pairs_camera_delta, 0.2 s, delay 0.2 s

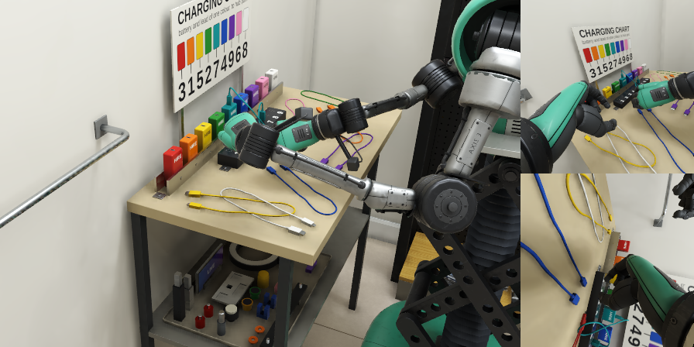R 33 -51 1469, -43 18 88, -85 23 -47, 13, tips 15 28 124, 15 67 126, 6 44 74, -10 40 66, -21 39 59. L -11 -55 1263, 17 40 90, 52 74 -42, 14, tips 15 -26 125, 15 -67 125, 6 -44 75, -10 -40 66, -22 -39 59. Base. Camera 744, 4 -87 -50

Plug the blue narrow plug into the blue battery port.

R: position x=+0 y=+4 z=+2 rotation rx=-0.1 ry=+0.0 rz=-0.1 grip=+1 thumb thumb_x=+1 thumb_y=+0 thumb_z=+0 index index_x=+1 index_y=+1 index_z=+1 middle middle_x=+0 middle_y=+0 middle_z=+0 ring ring_x=+0 ring_y=+0 ring_z=-1 little little_x=+0 little_y=+0 little_z=-1 | L: position x=+0 y=+0 z=+0 grip=+1 thumb thumb_x=+0 thumb_y=+1 thumb_z=-1 index index_x=+0 index_y=+0 index_z=+0 middle middle_x=+0 middle_y=+0 middle_z=+0 ring ring_x=+0 ring_y=-1 ring_z=+0 little little_x=+0 little_y=+0 little_z=+0 | base forward=+0 left=+0 turn_left=+0.0
